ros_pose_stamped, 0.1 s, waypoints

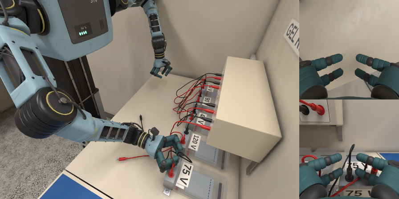R 563 -148 96, 100 1 -8, 1 -100 2, 27, tips 19 -21 109, 19 22 109, -19 20 109, -19 -21 109. L 280 343 88, 15 0 -99, -51 -86 -7, 24, tips 19 20 109, 19 -20 109, -19 -21 109, -19 20 109. Base. Camera 591 -441 580, -36 69 -63, 89 45 -2
right_pose: {position: {x: 0.5627, y: -0.1481, z: 0.0957}, orientation: {x: 0.734, y: 0.009, z: 0.679, w: 0.003}}
right_gripper: {position: 0.0268}
right_thumb: {thumb_x: 0.0186, thumb_y: -0.0214, thumb_z: 0.1091}
right_index: {index_x: 0.0186, index_y: 0.0215, index_z: 0.1093}
right_middle: {middle_x: -0.0186, middle_y: 0.0204, middle_z: 0.1088}
right_ring: {ring_x: -0.0186, ring_y: -0.0208, ring_z: 0.1091}
left_pose: {position: {x: 0.2799, y: 0.3431, z: 0.0882}, orientation: {x: -0.962, y: 0.264, z: -0.072, w: 0.018}}
left_gripper: {position: 0.0244}
left_thumb: {thumb_x: 0.0186, thumb_y: 0.0204, thumb_z: 0.1088}
left_index: {index_x: 0.0186, index_y: -0.0202, index_z: 0.1092}
left_middle: {middle_x: -0.0186, middle_y: -0.0205, middle_z: 0.1091}
left_ring: {ring_x: -0.0186, ring_y: 0.0202, ring_z: 0.1089}
base: {forward: 0.0000, left: 0.0000, turn_left: 0.000}

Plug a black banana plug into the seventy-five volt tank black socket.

right_pose: {position: {x: 0.5622, y: -0.1481, z: 0.0959}, orientation: {x: 0.733, y: 0.009, z: 0.680, w: 0.003}}
right_gripper: {position: 0.0253}
right_thumb: {thumb_x: 0.0186, thumb_y: -0.0213, thumb_z: 0.1094}
right_index: {index_x: 0.0186, index_y: 0.0213, index_z: 0.1096}
right_middle: {middle_x: -0.0186, middle_y: 0.0250, middle_z: 0.1102}
right_ring: {ring_x: -0.0186, ring_y: -0.0198, ring_z: 0.1091}
left_pose: {position: {x: 0.2796, y: 0.3431, z: 0.0880}, orientation: {x: -0.961, y: 0.266, z: -0.073, w: 0.019}}
left_gripper: {position: 0.0256}
left_thumb: {thumb_x: 0.0186, thumb_y: 0.0211, thumb_z: 0.1094}
left_index: {index_x: 0.0186, index_y: -0.0204, index_z: 0.1094}
left_middle: {middle_x: -0.0186, middle_y: -0.0213, middle_z: 0.1089}
left_ring: {ring_x: -0.0186, ring_y: 0.0213, ring_z: 0.1090}
base: {forward: 0.0001, left: 0.0003, turn_left: 0.000}
